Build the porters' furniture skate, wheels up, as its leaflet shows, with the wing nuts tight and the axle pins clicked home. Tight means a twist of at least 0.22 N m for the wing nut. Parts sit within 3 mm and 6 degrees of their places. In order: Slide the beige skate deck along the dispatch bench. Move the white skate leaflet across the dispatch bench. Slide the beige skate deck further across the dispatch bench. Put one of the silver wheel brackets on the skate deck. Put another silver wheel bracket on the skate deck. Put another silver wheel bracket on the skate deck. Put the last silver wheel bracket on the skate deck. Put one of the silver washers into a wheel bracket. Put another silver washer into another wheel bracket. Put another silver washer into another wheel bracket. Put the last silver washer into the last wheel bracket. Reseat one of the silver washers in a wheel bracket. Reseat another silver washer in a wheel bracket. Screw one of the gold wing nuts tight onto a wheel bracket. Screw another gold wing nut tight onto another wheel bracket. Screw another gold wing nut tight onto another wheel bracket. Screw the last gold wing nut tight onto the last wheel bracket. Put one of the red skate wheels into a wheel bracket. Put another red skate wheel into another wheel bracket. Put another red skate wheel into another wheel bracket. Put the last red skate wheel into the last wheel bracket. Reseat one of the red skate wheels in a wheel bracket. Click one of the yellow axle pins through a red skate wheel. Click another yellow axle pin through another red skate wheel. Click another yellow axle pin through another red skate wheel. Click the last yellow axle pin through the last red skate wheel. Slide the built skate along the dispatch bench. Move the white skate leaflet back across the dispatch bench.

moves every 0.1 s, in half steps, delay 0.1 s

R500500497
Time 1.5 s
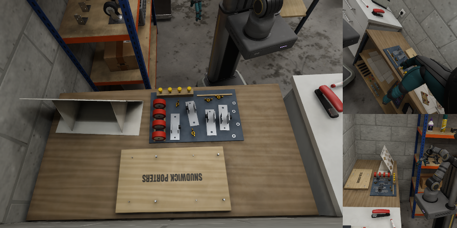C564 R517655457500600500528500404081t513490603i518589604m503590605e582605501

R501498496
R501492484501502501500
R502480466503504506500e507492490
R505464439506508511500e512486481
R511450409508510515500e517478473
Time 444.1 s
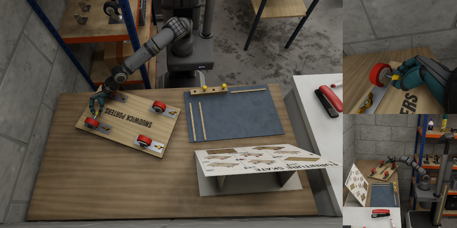C564 R398705354487561422404513526014t513525604i520551605m505552605e493654427

R501500498t500506499i500498500m500497499
R500500500t501500500i500499500m500499500
Rt500499500i500501500m500501500
R501498503t500499500i500502500m500502500
R507498517t500499500i500503500m500503500
R508500531t500498500i500503500m500503500
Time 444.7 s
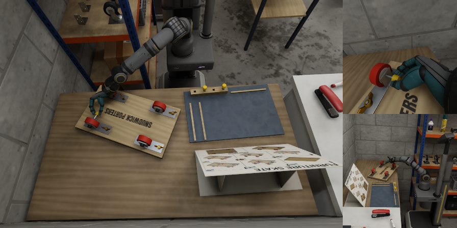C564 R398705354487561422404513526017t513523605i520552605m505553605e492654427

R496504534t500495500i500506500m500506500
R477508526i500506500
R469508508m500504500
R470506493
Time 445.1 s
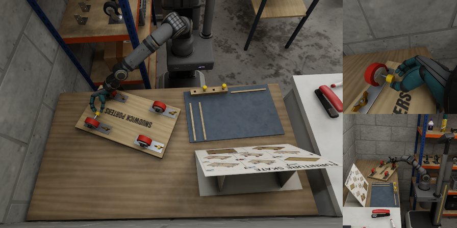C564 R398706358487561422404513526027t513520605i520558605m505559605e491650430

R476504481i500501500
R484502475
R486502470
R488502467t504502500
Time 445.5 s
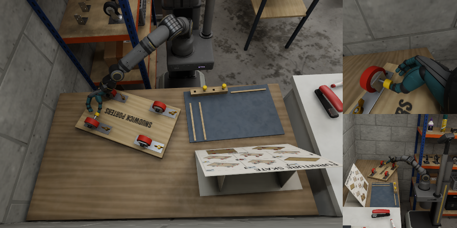C564 R394706357488562422404513526032t509516605i520560605m505561605e488653429

R487502464t507504500
R488504462t511506500
R492508464t515507500
Rt520509501
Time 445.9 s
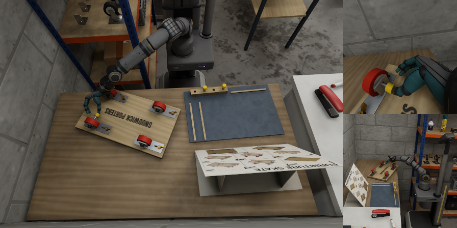C564 R392705354489562422404513525036t499512603i520560605m505561605e487657426

Rt521509500
Rt520509500
Rt519509499
Rt519509499
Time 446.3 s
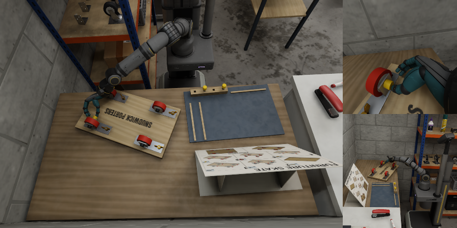C564 R392707352489562422404513525032t507516604i520560605m505561605e487658425

Rt520509499
Rt520509499
Rt521509499
R497498489t521508498i500502500m500502500
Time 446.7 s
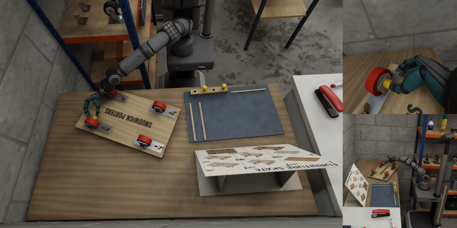C564 R392707352489562422404513524031t509517604i520560605m505561605e487658425

R501490503t522502498i500507500m500507500
R508476523t522501498
R523444533502498501500t521499498
R540416530510490498500t515499498e541448533
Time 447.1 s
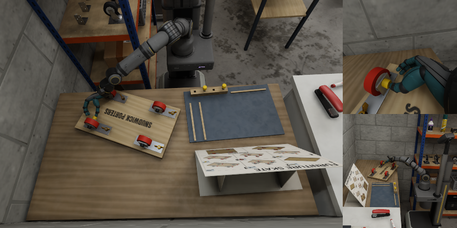C564 R392706353488562422404513525037t517517604i520566605m505566605e487657426

R576420531525472500500t491495501e552440543
R612440532540456501500t484495502
R641466533553442503500t485496501
R657484533559436504500t491498500
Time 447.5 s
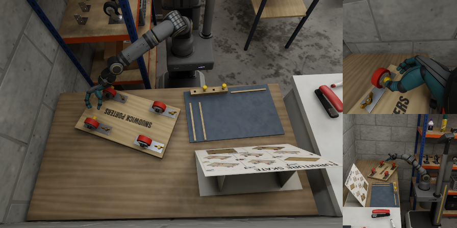C564 R402695358496569427402511516042t521513604i520567605m505568605e494648432

R665492535562432506500
R667496534563430509500
R669496535563430513500
R672498534560430518500
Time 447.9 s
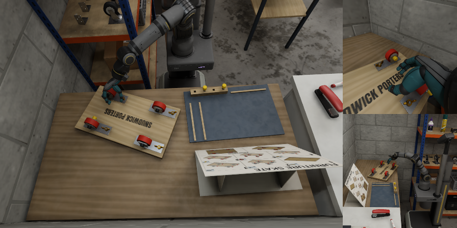C564 R426694363513587453401507485043t513512604i520567605m505568605e504639442

R673498532557432525500
R675498533556432532500e556476575
R676500534553432537500e554482574
R676500534551430540500e553488571
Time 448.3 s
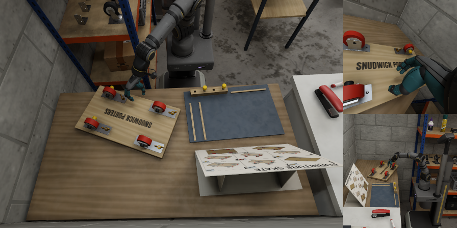C564 R452693369513598486411505454044t512511604i520567605m505568605e512634453

R678500535547430543500e556494570
R679500538543430547500e563502569
R681502539536432551500
R680502541529432556500
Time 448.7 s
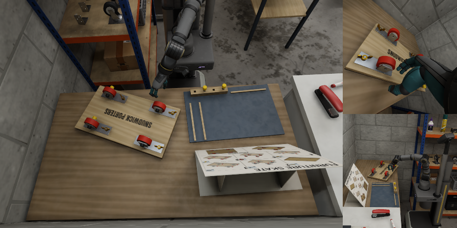C564 R478694375492599512432503426044t512511604i520567605m505568605e521633464

R682502541522432557500
R681502543518432559500
R678502544516430560500
R674506544516432560500
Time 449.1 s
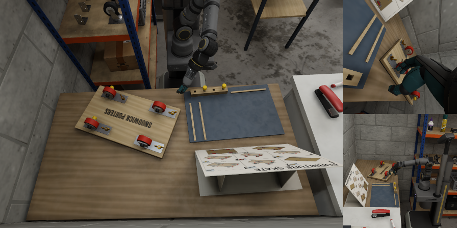C564 R504694381458589516462499408043t512511604i520567605m505568605e534636475

R641526536513444548500
R598550524507462533500
R552552514
R522538505
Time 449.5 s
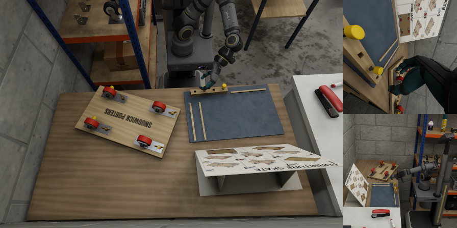C564 R528697386431572504494499400043t512511604i520567605m505568605e544644485

hold
hold
hold
R498500499
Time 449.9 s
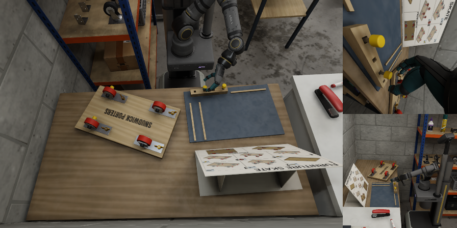C564 R529701387430571502496499400043t512511604i520567605m505568605e545644485

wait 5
R498512499502498501500t500505500i500496500m500495500
R498524499i500495500
R498532499t500505500i500495500m500495500
R497532501t500504500i500495500m500495500
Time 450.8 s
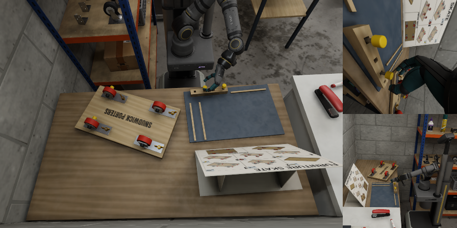C564 R530702387430571502497500400037t513515604i520564605m505564605e545645485

R497524501t500504500i500495500m500495500
Ri500495500m500495500
R498506499500500500500t500504500i500495500m500495500
Rt500504500i500495500m500495500
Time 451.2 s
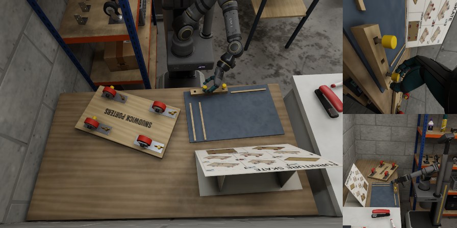C564 R529706387429571502497500400026t513519604i520557605m505557605e547646485

Rt500504500i500495500m500494500
Rt500504500i500495500m500494500
Rt500504500i500495500m500494500
Rt500499500i500501500m500494500
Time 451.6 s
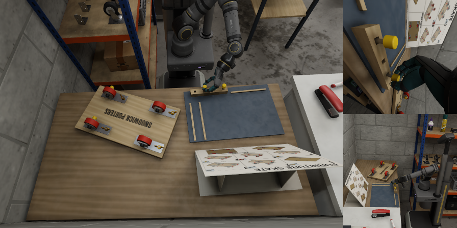C564 R529706387429571502497500400017t513523604i520553606m505552606e547646485

Rt500503499i499498499m500498499
Rt501508498i499496499m500497498
Rt501510497i499495498m500497497
Rt500508498i500496499
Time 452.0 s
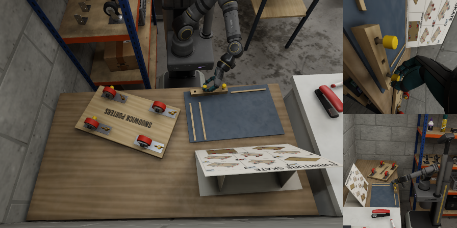C564 R529706387429571502497500400015t513523604i520552605m505550606e547646485

hold
hold
R498480499t500506499
R496460498t500505499
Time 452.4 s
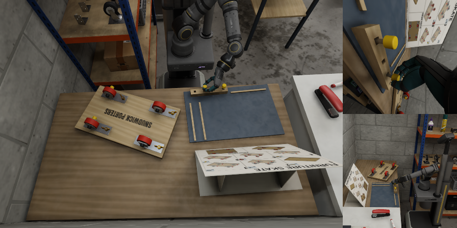C564 R529706387429571502497500400015t513524604i520552605m506550605e547646485

R490434493500506496500
R481420485499514488500i499497499m499497499
R454422467494534472500
R428434448487554457500
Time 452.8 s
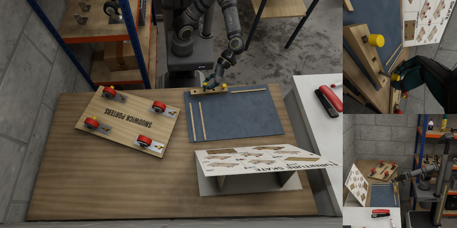C564 R529699386431572504495500400015t513523604i520552605m506550605e544643485

R404454434480572444500
R392472425474580439500
R386486424466582437500
R385492426460584438500
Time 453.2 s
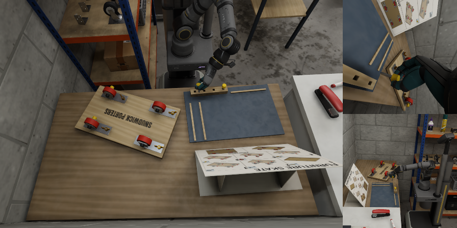C564 R518691378454587515464497407015t513524604i520552605m505550605e540640474

R387496427453584444500
R388496430448584448500
R390498431443582454500
R390500431437584460500
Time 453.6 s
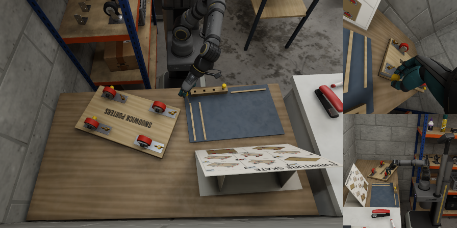C564 R502691367489599507426497432015t513524604i520552605m505550605e537641461

R393502432433584469500
R395504433429584476500
R397506434427584484500
R399514433426584490500
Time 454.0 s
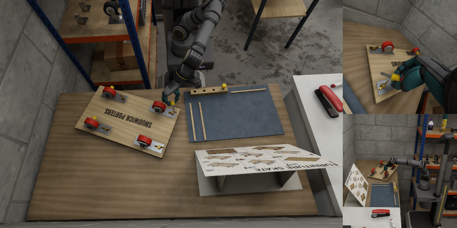C564 R485691354504596471403497477015t513524604i520552605m505550605e537647448

R404542434427582498500
R412572435433578503500
R426590438447560506500
R445590446463540505500
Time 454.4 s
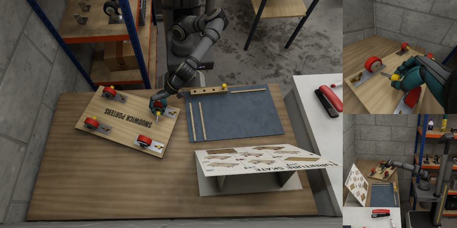C564 R472695345489581443401498516015t512524604i520552605m505550605e541658438

R466566462480522503500
R483538477
hold
R497506496
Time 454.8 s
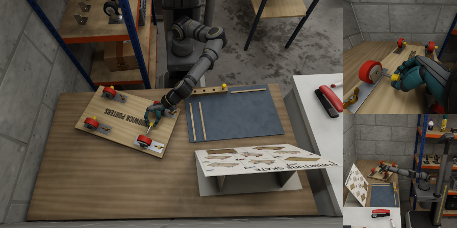C564 R464705338476571434406500534015t512524604i520552605m505550605e540671429

hold
hold
R498496499500492509500
R498494499501486514500
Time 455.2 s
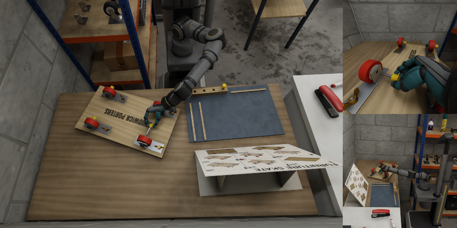C564 R464706337476571434406499534015t512524604i520552605m505550605e540672429

R497494496501486514500
R497498494
R496500491
R496500491
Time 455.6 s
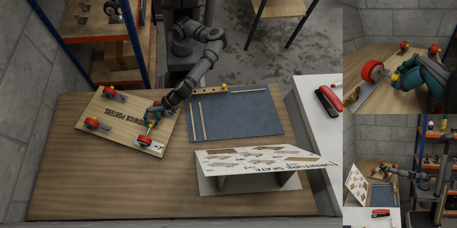C564 R464705336476570433404493528015t512524604i520552605m505550605e541672429

R496500491
R496500491
R496500491
R494500490
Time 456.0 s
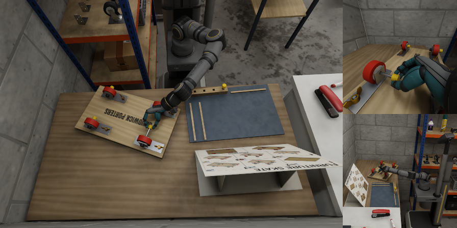C564 R463706335475570433404493528015t512524604i520552605m505550605e540673428

R494500490
R496500491
R497500494
hold
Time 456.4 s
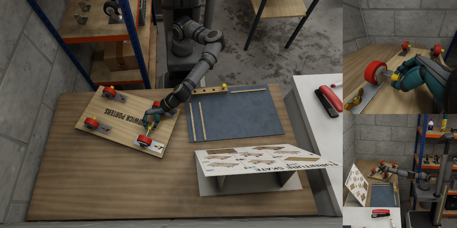C564 R463706334475570433404493528015t512524604i520552605m505550605e539673427

hold
Rm500498499
hold
hold
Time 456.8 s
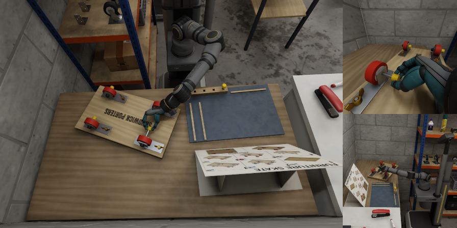C564 R463706333475570433404493528015t512524604i520552605m505550605e539673427

hold
R497500496t501509498i499495499m500496499
R497500492t501510497i499495498
R495500488497500501500t501511497i499494498m500495498
R494500486
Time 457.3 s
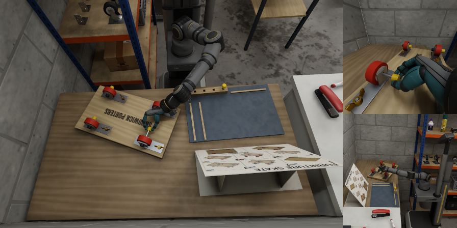C564 R463706333475570433404493528014t512524604i520552605m505550606e539673427

R492502485495500502500
R494502486
R495502488
R496500491497498501500
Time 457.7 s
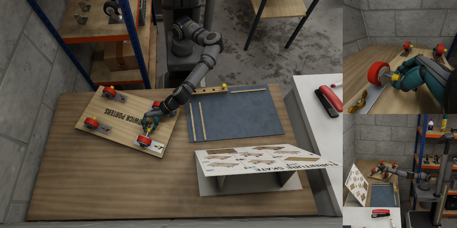C564 R462706331475568431404493528014t512524604i520552605m505550605e538675425

hold
hold
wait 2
R498500499t501505499i500497499m500497499
Rt499500500i500499500m500499500
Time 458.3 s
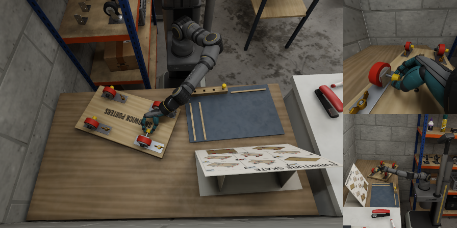C564 R461706330475568431404493527014t512524604i520552605m505550605e537675425

R498498499t500499500i500501500m500501500
R501498503t500499500i500502500m500502500
R505498516t500499500i500503500m500503500
R507500533t500498500i500503500m500503500
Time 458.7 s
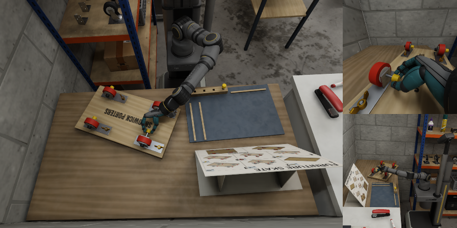C564 R462706330475567430404493527018t512522604i520553605m505552606e538675426

R494498537t501494500i500507500m500509500
R477498531t501495500
R468498510t501498500
R469498495
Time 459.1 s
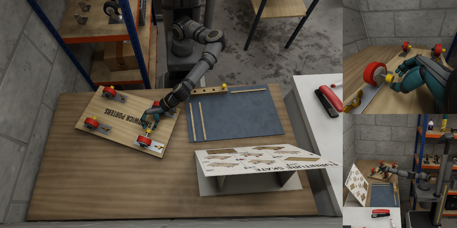C564 R461706335475567430404493527030t512517604i520560605m505560606e540672428

R476500481
R484500475
R485502472
R485502467t504502500
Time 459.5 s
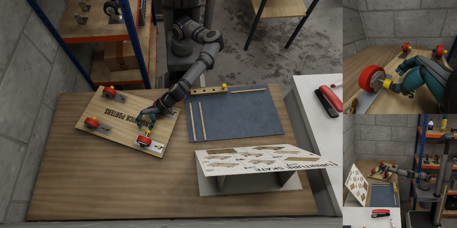C564 R458705334475568431404493527032t509516604i520561605m505561606e537673426

R485504465500502500500t508503501
R486506463t511504501
R488510467t516506501
R491512470t520507501
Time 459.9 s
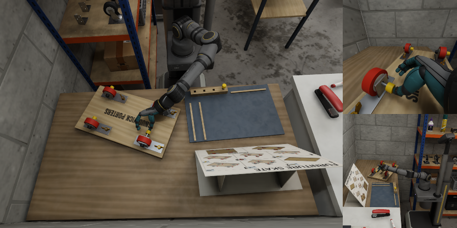C564 R456704331476568431404493527034t500514603i520561605m505561606e534673424

Rt522508501
Rt523508501
Rt520507500
Rt519507499
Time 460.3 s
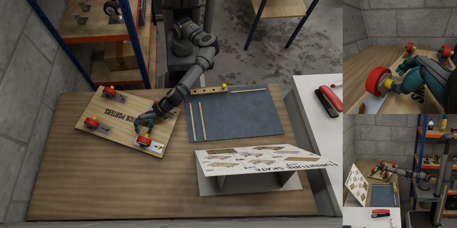C564 R456706328476568431404493527031t508517604i520561605m505561606e533675422

R496496495t519504499i500503500m500502500
R501486512t520499499i500507500m500507500
R509470530498500499500t521498499
R522440539504494500500t520498499
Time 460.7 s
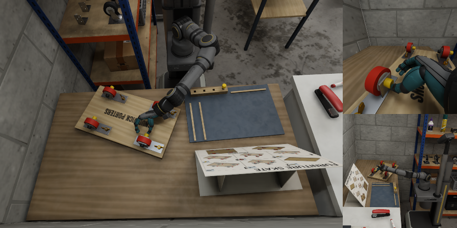C564 R456706329475568431404493527035t511516605i520564605m505564606e533675423

R541414547513484500500
R573428554535468503500t496498500
R603450566551450506500t486497501
R625476575565438509500t485498501
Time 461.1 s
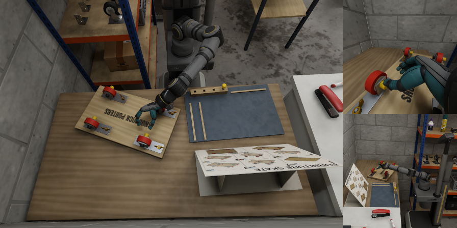C564 R463695336481574435402490517042t526513604i520567605m505568606e539662433

R639490580571430510500
R643496580575428512500
R648498580575428512500t498500500
R648498580574428519500
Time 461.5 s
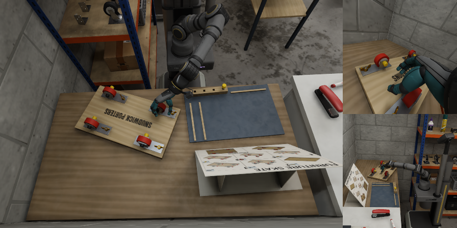C564 R484693348495592461404485478044t514511605i520567605m505568606e541649449

R649498581571428524500e503464581
R651500582566428533500
R655500584560430541500
R657500585553430550500
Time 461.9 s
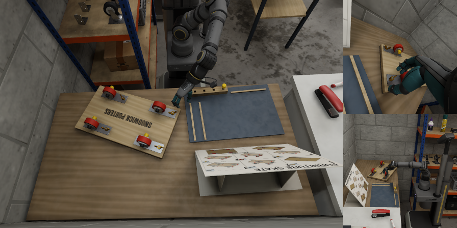C564 R504694360493599490418488444044t513511605i520567605m505568606e541645458

R657500587549428557500
R657502587544428562500
R657504587543428564500
R656504589542428563500
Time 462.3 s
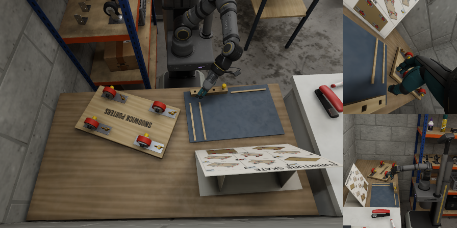C564 R527694373466594508448489415044t513511605i520567605m505568606e545645470

R649508586539432559500
R616530568529446547500
R576552545520464531500
R538550522
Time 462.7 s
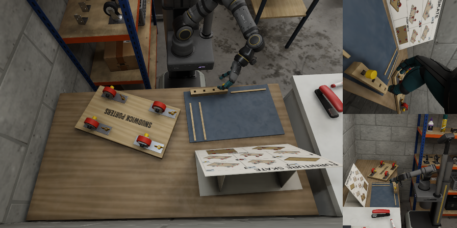C564 R548695386436576508484496401044t513511605i520567605m505568606e549648479

R515534510505492507500
hold
hold
hold
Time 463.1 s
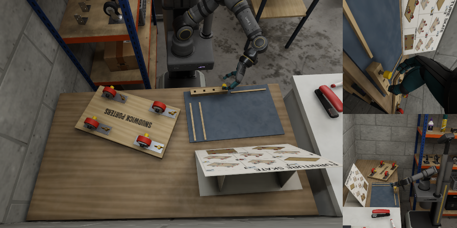C564 R553701389430571506492500400044t513511605i520567605m505568606e551650481

hold
R500512500t500503500i500497500m500497500
R502522501t500505500i500495500m500494500
R502532501i500495500
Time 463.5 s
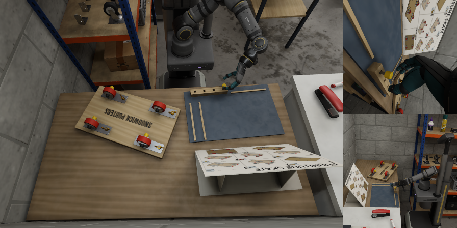C564 R553702389430571506492500400039t513513605i520565605m505565606e552651481

R500532500t500505500i500495500m500494500
R498524499t500505500i500495500m500494500
Rt500505500i500495500m500494500
Rt500505500i500495500m500494500
